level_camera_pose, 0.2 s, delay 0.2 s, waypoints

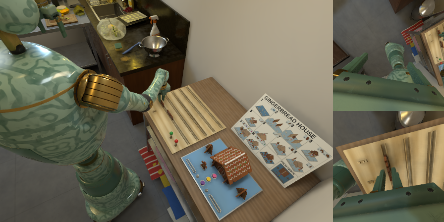R -6 886 835, 0 100 -1, 88 0 47, 18. L -533 422 827, 0 100 0, 96 0 -29, 110. Base. Camera 942, 3 77 64, 100 -3 0
R499721459500600499588500547018 L367605457500600500596500471110 B500500500

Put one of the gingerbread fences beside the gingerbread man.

R499727459500600500588500547018 L367606457
